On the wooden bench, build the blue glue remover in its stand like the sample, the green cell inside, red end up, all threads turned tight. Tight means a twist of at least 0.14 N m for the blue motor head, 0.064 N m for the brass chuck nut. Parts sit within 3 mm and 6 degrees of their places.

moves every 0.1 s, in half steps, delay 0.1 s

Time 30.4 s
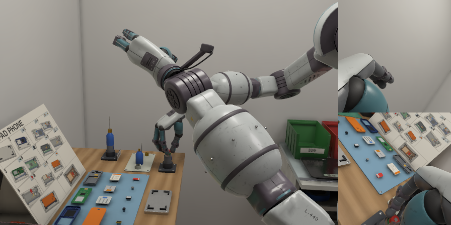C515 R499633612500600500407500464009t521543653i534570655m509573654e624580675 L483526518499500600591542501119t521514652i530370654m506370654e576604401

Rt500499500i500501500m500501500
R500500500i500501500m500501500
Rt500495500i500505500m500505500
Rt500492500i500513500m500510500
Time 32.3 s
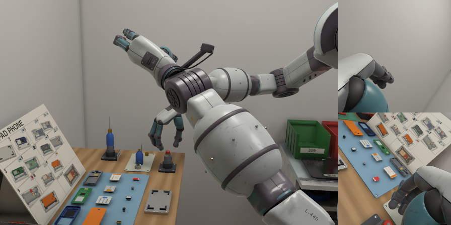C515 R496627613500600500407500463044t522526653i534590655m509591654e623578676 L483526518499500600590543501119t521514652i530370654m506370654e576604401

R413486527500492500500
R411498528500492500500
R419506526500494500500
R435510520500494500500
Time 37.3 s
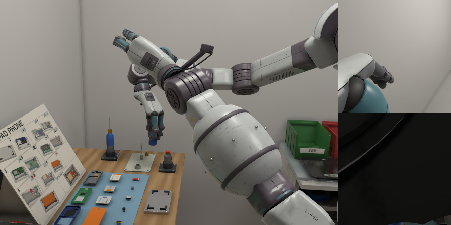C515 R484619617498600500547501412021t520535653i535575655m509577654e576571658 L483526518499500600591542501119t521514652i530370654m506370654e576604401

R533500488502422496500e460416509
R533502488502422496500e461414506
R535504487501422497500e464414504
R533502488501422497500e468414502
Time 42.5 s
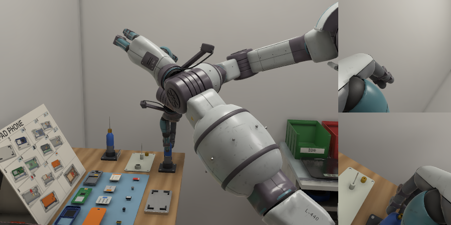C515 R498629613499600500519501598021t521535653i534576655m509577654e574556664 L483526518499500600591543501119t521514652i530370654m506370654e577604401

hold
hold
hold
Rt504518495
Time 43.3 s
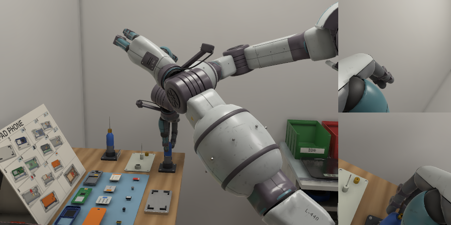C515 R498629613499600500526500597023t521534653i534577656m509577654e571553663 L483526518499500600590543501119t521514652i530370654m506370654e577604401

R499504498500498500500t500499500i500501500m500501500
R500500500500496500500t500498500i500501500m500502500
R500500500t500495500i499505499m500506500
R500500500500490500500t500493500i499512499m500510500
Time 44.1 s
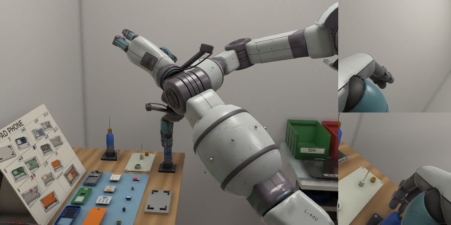C515 R497629612501600501483499599044t521526653i534590655m509590654e574547667 L483526518499500600590543501119t521514652i530370654m506370654e576604401

R506500501498396501500
R503498501498398501500
R503500501498398501500e592466555
R503500501497398502500
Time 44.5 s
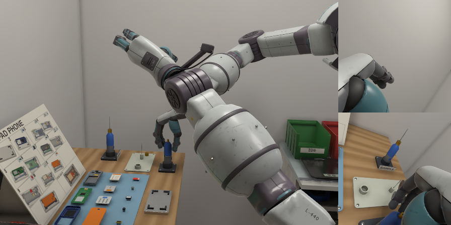C515 R498629612501600502419500559043t522526653i534590655m509589654e589540679 L483526518499500600590543501119t521514652i530370654m506370654e577604401

R504500502496404500500e576464537
R502498503496410500500
R499498503496422500500
R500502500496438500500e515470509
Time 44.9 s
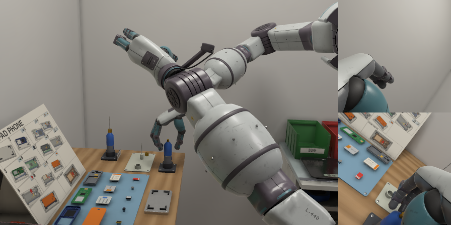C515 R498629613501600502400501493043t522526653i534589655m509589654e604532686 L483526518499500600590543501119t521514652i530370654m506370654e577604401

R498500501496446500500
R498498501497448499500
R498498501497452499500
R498500501497456499500
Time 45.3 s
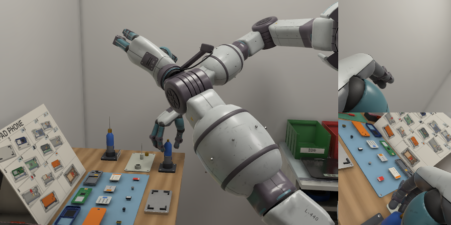C515 R498629612500600501411501454043t522526653i534589655m509589654e605526687 L483526518499500600591543501119t521514652i530370654m506370654e577604401

R499500503497458499500
R499500503499460498500
R497500502499460498500e493520497
R497500499499452498500e495546496
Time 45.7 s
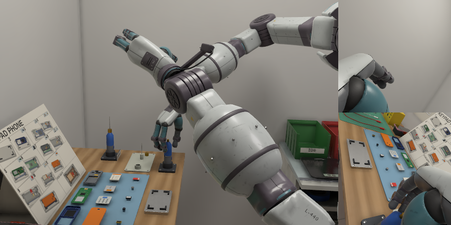C515 R498629613500600501430500428043t522526653i534589655m509589654e602523686 L483526518499500600591542501119t521514652i530370654m506370654e577604401

R498502501499444498500e490556492
R499500503500440500500
R498500501499432498500
R497500499501418497500
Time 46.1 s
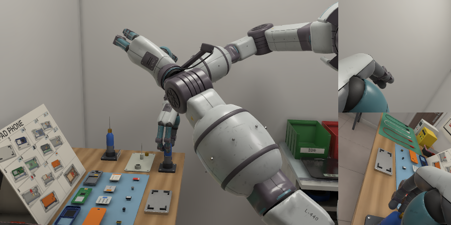C515 R498629613499600501466500406043t522526653i534589655m509589654e599532684 L483526518499500600591543501119t521514652i530370654m506370654e576604401

R497502499501406497500e420522456
R496500500501400497500
R494500499502398499500e406508442
R499504498503398498500
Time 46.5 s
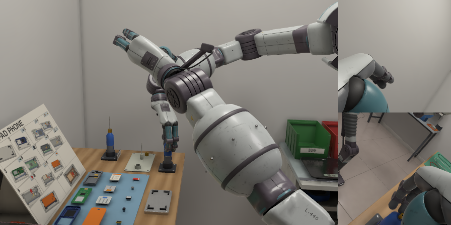C515 R497629613498600499535500407043t522526653i534589655m509589654e585538677 L483526518499500600590543501119t521514652i530370654m506370654e577604401

R499500498505398497500e412496437
R497500499505396497500e415482438
R496498498506396498500e426474443
R497500499506398498500
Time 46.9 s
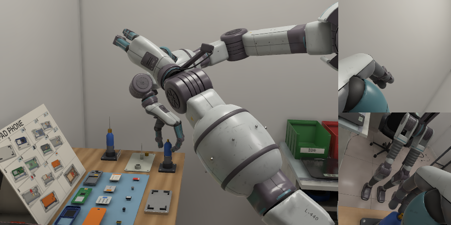C515 R497629613499600498591500458043t522526653i534589655m509589654e567537665 L483526518499500600591542501119t521514652i530370654m506370654e577604401

R497498499504414500500e459480462
R498498501504454500500
R501498502504486500500
hold
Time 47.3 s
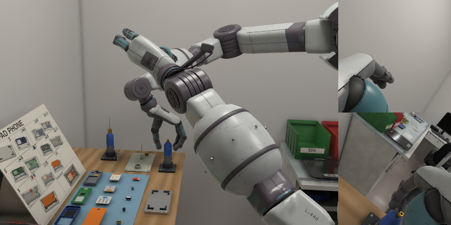C515 R497629612500600499600501506043t522526653i534589655m509589654e559533658 L483526518499500600590543501119t521514652i530370654m506370654e577604401

hold
hold
hold
Rt500503500i500497500m500498500
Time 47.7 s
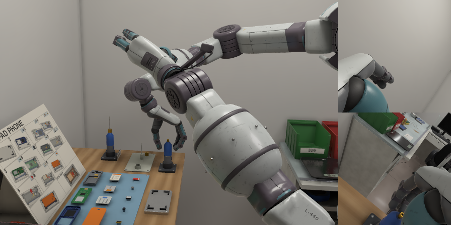C515 R497629612500600500600500506043t522526653i534589655m509589654e559533657 L483526518499500600591542501119t521514652i530370654m506370654e577604401

R498500501t500505500i500494500m500496500
Rm500496500
R498500501500502500500t500504500i500494500m500496500
R500500500t500504500i500494500m500496500
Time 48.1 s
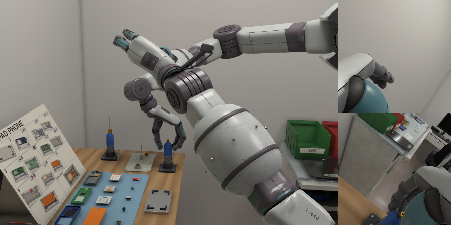C515 R497629613500600500600500506034t522531653i534584655m509585654e559533657 L483526518499500600591542501119t521514652i530370654m506370654e577604401

Rt500504500i500494500m500496500
Rt499504500i500494500m500496500
Rt499504500i500500499m500496500
R498500501500502500500t500501500m500496500
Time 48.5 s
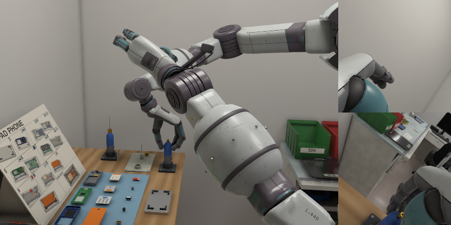C515 R497629613500600500600500505025t522535653i534579655m509581654e559533657 L483526518499500600591543501119t521514652i530370654m506370654e577604401

R498500501500508500500t500499500m500496500
R500502500500542500500t500504499i499495499m500499499
R500502500500578500500t501511497i499492499m500496498e529514527
R500502504500598500500t501517495i499489498m500494497
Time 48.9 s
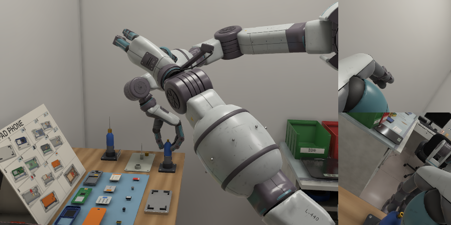C515 R497629612500600501599500484024t521535653i534580654m509579654e560534658 L483526518499500600591542501119t521514652i530370654m506370654e577604401

R500500504500602500500t502518495m500493497e558510550
R502500503498604501500
R501500502498604504500e582500561
R502500503498604504500
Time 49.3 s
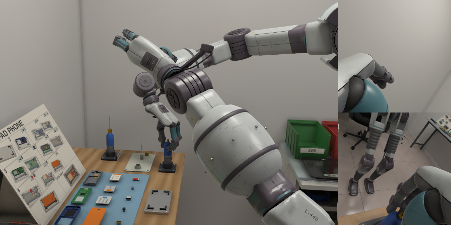C515 R497629613501600502560501420021t520537653i535578655m509579654e571537668 L483526518499500600591542501119t521514652i530370654m506370654e577604401

R504500502498604504500t504517496e593490559
R504500502497602502500
R503500501498598504500e588480548
R503500501498584504500
